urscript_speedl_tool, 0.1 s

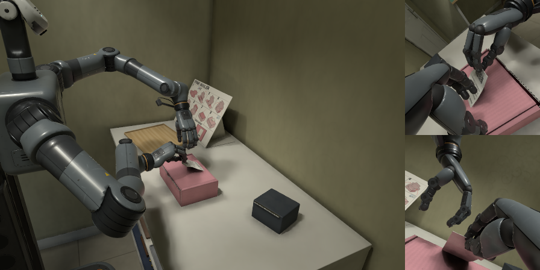R -72 540 950, 59 61 52, 59 -77 23, 0, tips 17 43 123, 24 54 124, 6 55 124, -13 51 119. L -65 523 1045, -4 100 6, -46 -7 88, 50, tips 17 -14 124, 27 -80 125, 6 -80 125, -16 -80 121. Base. Camera 681, 1 42 91, 100 -3 0

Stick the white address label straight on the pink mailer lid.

speedl(in_tool([-0.010, -0.080, 0.017, 0.00, 0.00, 0.00]), a=5) # right
rq_move(255) # right
set_thumb([0.000, 0.000, 0.000]) # right
set_index([0.000, 0.000, 0.000]) # right
set_middle([0.000, 0.000, 0.000]) # right
set_ring([0.000, 0.000, 0.000]) # right
speedl(in_tool([-0.003, -0.105, 0.044, 0.00, 0.00, 0.00]), a=5) # left
rq_move(124) # left
set_thumb([0.000, 0.000, 0.000]) # left
set_index([0.000, 0.000, 0.000]) # left
set_middle([0.000, 0.000, 0.000]) # left
set_ring([0.000, 0.000, 0.000]) # left
set_base([0.000, 0.000, 0.00])
